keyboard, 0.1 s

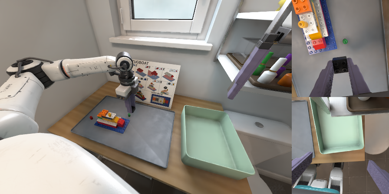R 281 153 161, 0 100 0, 85 0 -52, 128. L -80 395 374, 1 100 0, 37 -1 93, 30. Base. Head 31 40. Camera 512, 0 64 77, 100 0 0

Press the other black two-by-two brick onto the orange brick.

L> a26 r7 s1 q1 x12
